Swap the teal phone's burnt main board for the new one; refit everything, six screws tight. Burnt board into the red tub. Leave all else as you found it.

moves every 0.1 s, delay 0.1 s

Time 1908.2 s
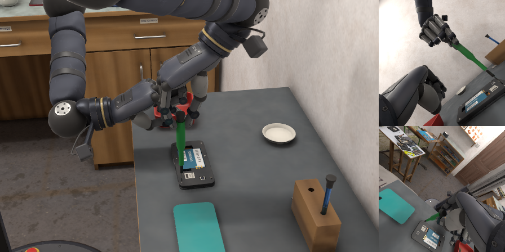C534 R500616428498600500403498477001t516537624i516562625m507545563r490543556l478542551e477537384 L499632456585549519449586506000t521456581i517452624m506456574r490460566l477462560e434597521

hold
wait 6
R500501500
R500502501
hold
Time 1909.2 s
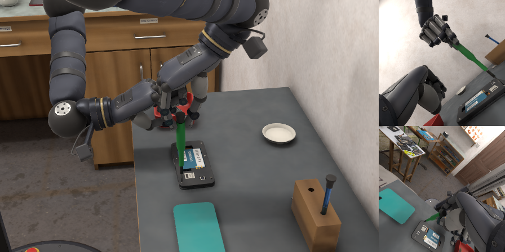C534 R500617428498600500403498477001t516537624i516562625m507545563r490543556l478542551e477538385 L499632456585549519449586506000t521456581i517452624m506456574r490460566l477462560e434597521

hold
hold
R500499500
R500498500
hold
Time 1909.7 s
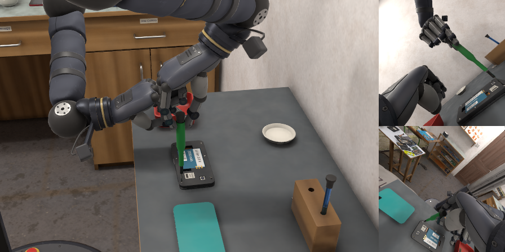C534 R500616428498600500403498477001t516537624i516562625m507545563r490543556l478542551e477538385 L499632456585549519449586506000t521456581i517452624m506456574r490460566l477462560e434597521

hold
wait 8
R500500499
hold
hold
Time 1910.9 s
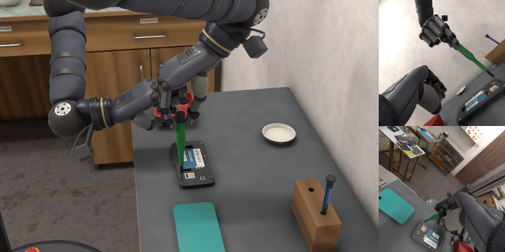C534 R500616428498600500403498477001t516537624i516562625m507545563r490543556l478542551e477538385 L499632456585549519449586506000t521456581i517452624m506456574r490460566l477462560e434597521

hold
R499500501
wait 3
R500501500
R500502500
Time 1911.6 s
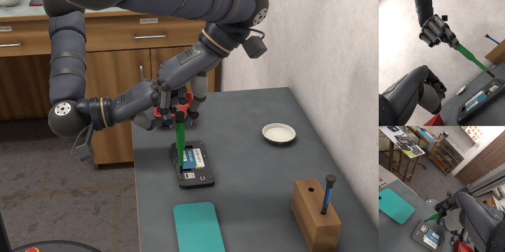C534 R500616428498600500403498477001t516537624i516562625m507545563r490543556l478542551e477538384 L499632456585549519449586506000t521456581i517452624m506456574r490460566l477462560e434597521

R500502500
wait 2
R500502500
hold
R500503500
R500503500500501500500
R500503500500507500500e499498497
R501503499500514500500
